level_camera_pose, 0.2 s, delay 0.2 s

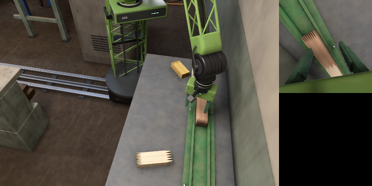R 235 718 559, 0 100 0, -90 0 45, 70. Base. Camera 793, -1 74 67, 100 1 0
R559680390500600500410500545070 B500500500

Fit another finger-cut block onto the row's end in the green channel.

R540680370500600500435500576070
